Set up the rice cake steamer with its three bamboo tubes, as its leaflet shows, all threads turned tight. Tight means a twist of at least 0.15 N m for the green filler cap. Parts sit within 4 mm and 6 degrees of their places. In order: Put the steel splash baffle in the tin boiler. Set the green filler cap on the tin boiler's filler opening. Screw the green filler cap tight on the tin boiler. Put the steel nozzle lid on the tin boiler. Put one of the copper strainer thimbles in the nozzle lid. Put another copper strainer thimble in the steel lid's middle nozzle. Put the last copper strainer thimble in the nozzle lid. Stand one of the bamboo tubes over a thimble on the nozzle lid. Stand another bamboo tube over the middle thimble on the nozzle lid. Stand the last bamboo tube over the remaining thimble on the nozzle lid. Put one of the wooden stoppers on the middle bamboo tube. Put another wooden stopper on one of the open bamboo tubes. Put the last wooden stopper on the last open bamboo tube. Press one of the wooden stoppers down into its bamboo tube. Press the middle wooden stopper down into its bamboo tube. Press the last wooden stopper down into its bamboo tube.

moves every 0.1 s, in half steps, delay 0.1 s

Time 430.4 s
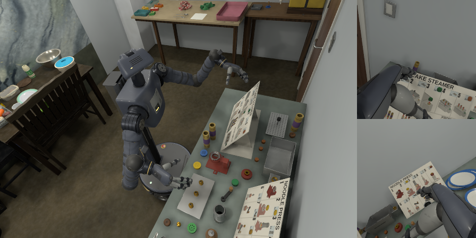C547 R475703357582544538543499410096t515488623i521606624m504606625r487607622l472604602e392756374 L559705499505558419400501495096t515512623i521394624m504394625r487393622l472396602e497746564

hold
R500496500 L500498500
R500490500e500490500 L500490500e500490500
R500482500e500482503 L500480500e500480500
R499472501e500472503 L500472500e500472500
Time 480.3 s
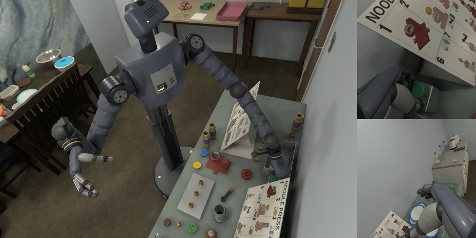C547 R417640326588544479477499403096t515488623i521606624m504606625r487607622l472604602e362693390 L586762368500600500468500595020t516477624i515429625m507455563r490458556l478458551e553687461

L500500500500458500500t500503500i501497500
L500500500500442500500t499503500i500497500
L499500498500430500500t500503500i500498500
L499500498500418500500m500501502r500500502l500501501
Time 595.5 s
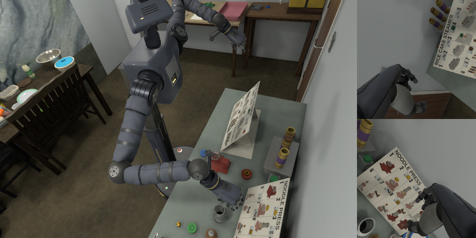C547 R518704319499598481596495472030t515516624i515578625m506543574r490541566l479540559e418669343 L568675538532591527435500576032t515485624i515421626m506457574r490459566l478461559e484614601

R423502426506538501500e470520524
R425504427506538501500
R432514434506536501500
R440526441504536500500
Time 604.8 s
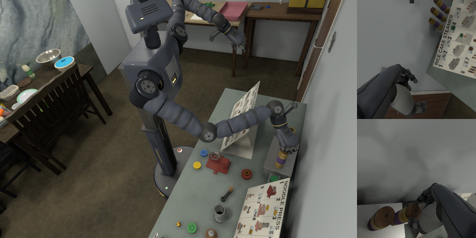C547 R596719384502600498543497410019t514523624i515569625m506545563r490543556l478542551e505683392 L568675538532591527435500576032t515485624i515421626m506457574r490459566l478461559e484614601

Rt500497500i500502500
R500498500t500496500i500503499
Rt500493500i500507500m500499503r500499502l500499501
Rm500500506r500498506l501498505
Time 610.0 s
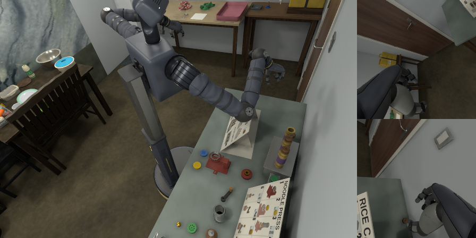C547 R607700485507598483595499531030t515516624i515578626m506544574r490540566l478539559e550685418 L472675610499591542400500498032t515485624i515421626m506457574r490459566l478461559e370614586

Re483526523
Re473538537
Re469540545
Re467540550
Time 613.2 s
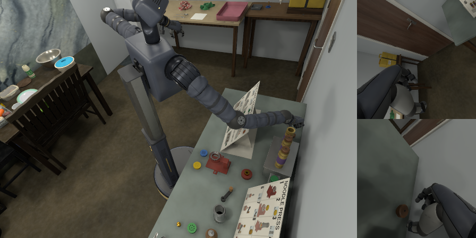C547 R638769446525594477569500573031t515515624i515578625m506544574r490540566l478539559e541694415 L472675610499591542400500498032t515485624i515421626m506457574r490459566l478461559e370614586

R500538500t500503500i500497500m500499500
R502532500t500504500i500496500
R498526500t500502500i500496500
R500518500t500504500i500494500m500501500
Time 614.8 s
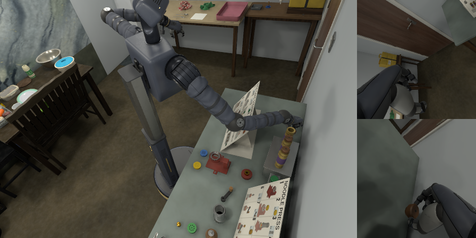C547 R636768445525594476569500573019t515522624i515568625m507544568r490540560l479540554e539694412 L472675610499591542400500498032t515485624i515421626m506457574r490459566l478461559e370614586

R463396494
R463398494m500500497r500501498l500501498
R463400494
R460400492e486472450
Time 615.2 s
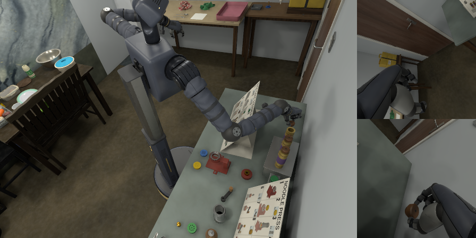C547 R627742443526594476569500573019t515522624i515568625m507544565r490541557l478541552e533691396 L472675610499591542400500498032t515485624i515421626m506457574r490459566l478461559e370614586

R460398490i501490498m500501498r500501499l500501499e489470453
R461398486
R464404477
R469418454r499502499
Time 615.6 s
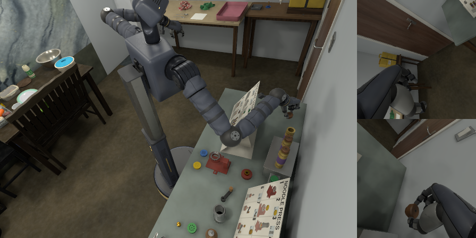C547 R618720440526594476569499573019t515523624i515568625m507545562r490542556l478542551e530684384 L472675610499591542400500498032t515485624i515421626m506457574r490459566l478461559e370614586

R473436431
R482464410e458468450
R491490402e452488465
R497512426
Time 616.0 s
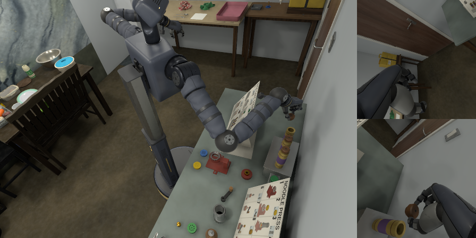C547 R613709424525594477569499573019t515523624i515568625m507545562r490543556l478542550e523675372 L472675610499591542400500498032t515485624i515421626m506457574r490459566l478461559e370614586

R499522458
R501518482
hold
hold
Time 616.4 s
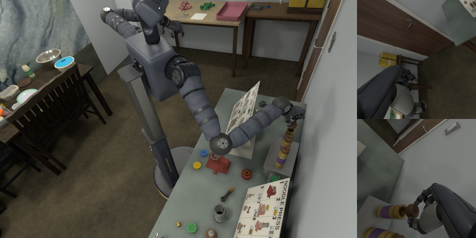C547 R613712416525594477569500573019t515523624i515568625m507545562r490543556l478542550e517676370 L472675610499591542400500498032t515485624i515421626m506457574r490459566l478461559e370614586

R500500500
R500502500
R502512498
R502524498498500500500
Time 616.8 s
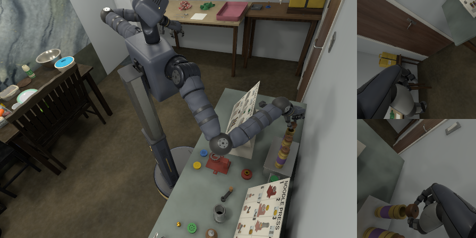C547 R613713416525594477569500573019t515523624i515568625m507545562r490543556l478542550e517676370 L472675610499591542400500498032t515485624i515421626m506457574r490459566l478461559e370614586

R502526500
R500522500
R500518500
R500516500
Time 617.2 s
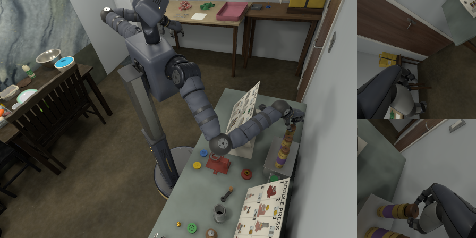C547 R613718415525594476569501573019t515523624i515568625m507545562r490543556l478542550e517677370 L472675610499591542400500498032t515485624i515421626m506457574r490459566l478461559e370614586

R498512500
hold
hold
R502508498
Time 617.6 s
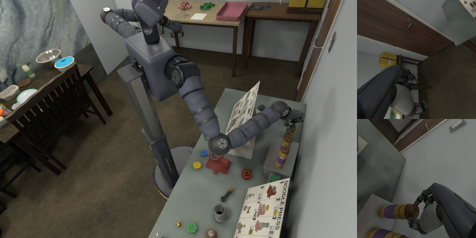C547 R613719416526594476569500573019t514522624i515568625m507545562r490543556l478542550e517678371 L472675610499591542400500498032t515485624i515421626m506457574r490459566l478461559e370614586

Rt501507499i501493499
R500504498t500503500i500498500
R500500498t500499500i500501500
R500498498t500498500i500502500
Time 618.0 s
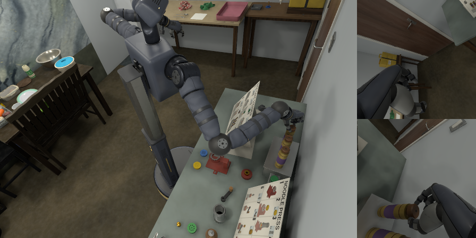C547 R613719416525594476569500573020t514522624i515569626m507545562r490543556l478542550e517678371 L472675610499591542400500498032t515485624i515421626m506457574r490459566l478461559e370614586

R500494500t500497500i500503500
R500480500t500496500i500504500
R500464500t500495500i500507500m500499505r500498504l500498504
R500458500t501497500m500499506r500499503l500499503
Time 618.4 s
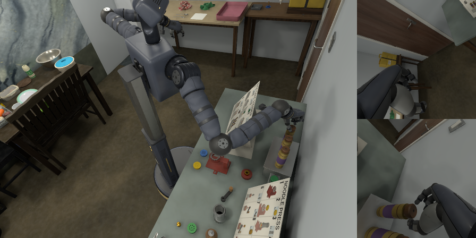C547 R613716415525594476569500573026t514518624i515573626m507545562r490543556l478542550e517677370 L472675610499591542400500498032t515485624i515421626m506457574r490459566l478461559e370614586

R500464500m500500506r500498507l501498506
R500480500m500500506r500499504l501499503
Rm500500506r500500504
Rr500500502l500500502
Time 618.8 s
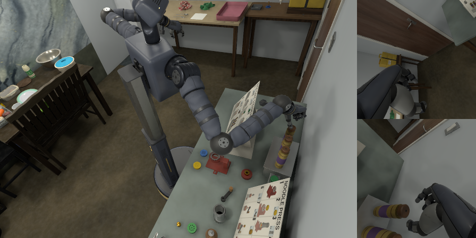C547 R613710415525594476569500573030t515516624i515578626m507544571r490541562l478539556e518674369 L472675610499591542400500498032t515485624i515421626m506457574r490459566l478461559e370614586

Rr500500502
Ri500501500r500500502
Rt516505501i501510500m499500506r500499503
Rt542528493i503534494m498510532r500498517l501498507
Rt552550477i507549484m497553551r497525548l497507531
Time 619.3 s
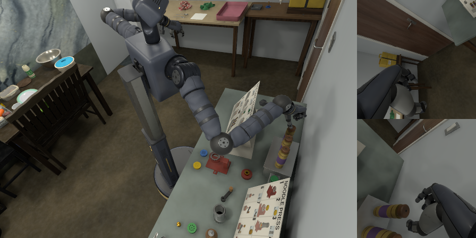C547 R613710415525594476569500573031t518517625i515580626m506544575r490541565l478539558e518674369 L472675610499591542400500498032t515485624i515421626m506457574r490459566l478461559e370614586

Rt536565461i508545479m498597529r492577547l487541545
Rt497565455i509530480m500597494r493598517l477576524
Rt485543468i506516487r496574488l484571499
Rt490518486i503505495m501511492l493536489
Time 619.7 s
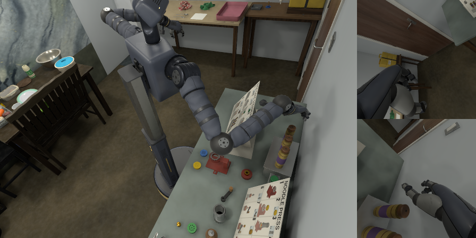C547 R613710415525594476569500573036t571584589i524634606m503633619r483609620l464577605e518674369 L472675610499591542400500498032t515485624i515421626m506457574r490459566l478461559e370614586

Rt498501499i497490509m500495504r500510491l499509493
Rt499485511i491460525m499454520r501483510l500495503
Rt489471514i491428525m500412501r504430513l508462511
Rt477459508i495423513m502408464r507404480l517430493
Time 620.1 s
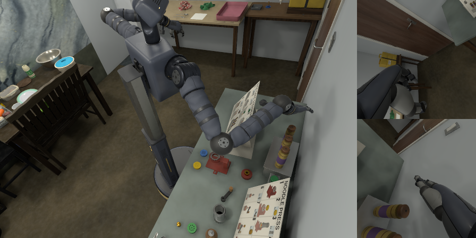C547 R613710415525594476569500573023t559601576i524634607m504643611r483640602l458614593e518674369 L472675610499591542400500498032t515485624i515421626m506457574r490459566l478461559e370614586

Rt469457496m503444453r506426454l517435466
Rt476469495i500479497r504470453l505464459
Rt485483495m500497491r501496478l504491475
Rt494495497i500497499m500499494r500500492l504500493
